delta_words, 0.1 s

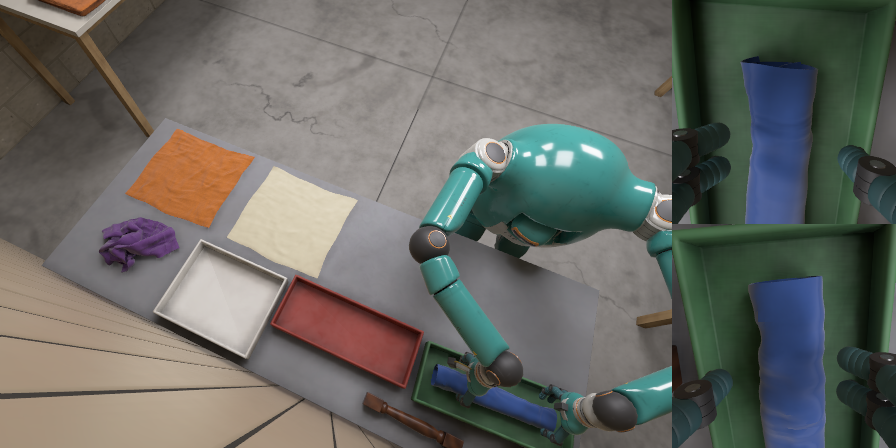R 364 1022 7, -4 99 -10, 36 10 93, 65, tips 0 -41 145, 12 41 147, -12 41 147. L 572 1023 -73, -4 99 -10, -37 -11 -92, 67, tips 0 43 145, 12 -41 147, -12 -42 146. Base. Camera 1116, 2 91 42, 100 -2 0

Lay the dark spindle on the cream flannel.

R left 5 up 13 away 1 tipaway 0 close 6t500504500i500497500m500497500 L right 5 up 22 away 9 tipaway 0 open 1t500500500i500499500m500500500 B500500500
